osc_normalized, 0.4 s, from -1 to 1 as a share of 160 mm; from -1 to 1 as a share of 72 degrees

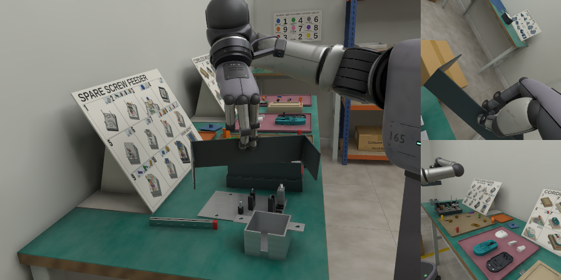R 415 -48 213, 0 0 -100, 39 92 1, 0, tips 13 33 104, 20 43 106, 5 44 105, -8 36 47. Base. Camera 657 368 369, -39 -87 -30, -90 42 -6

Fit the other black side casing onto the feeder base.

[0.009, 0.009, 0.000, 0.000, 0.000, 0.000, 0.99, 0.000, 0.000, 0.000, 0.000, 0.000, 0.000, 0.000, 0.000, 0.000, 0.000, 0.000, 0.000, -0.116, -0.136, -0.031]
